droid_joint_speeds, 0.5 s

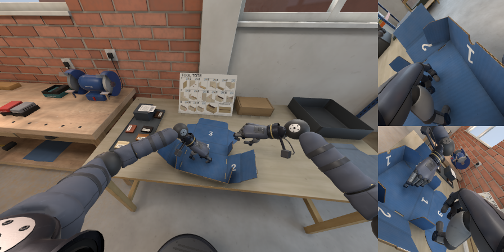R joints 48 45 -47 91 97 -59 -61, 575 -155 136, 27 22 -94, 11 96 26, 10, tips 17 29 106, 18 64 107, 6 43 74, -10 40 65, -21 39 59. L joints 48 26 -61 83 80 -66 -51, 506 31 9, 1 -1 -100, 4 100 -1, 37, tips 14 -11 115, 15 -84 116, 6 -43 74, -10 -40 66, -21 -39 60. Torso joints 719. Base. Head 11 43. Camera 127 16 616, 72 15 -68, 20 -98 0

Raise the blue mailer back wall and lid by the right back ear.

[0.14, -0.31, -0.29, -0.24, -0.70, 0.13, 0.20, 0.88, 0.000, 0.000, 0.000, 0.000, 0.000, 0.000, 0.000, 0.000, 0.000, 0.000, 0.000, 0.000, 0.000, 0.000, 0.000, 0.00, 0.00, 0.00, 0.00, 0.00, 0.00, 0.00, 0.59, 0.002, 0.003, -0.001, 0.000, -0.004, -0.002, 0.000, 0.000, 0.000, 0.000, 0.000, 0.000, 0.000, 0.000, 0.000, 0.000, 0.000, 0.000, 0.000, 0.00, 0.00]
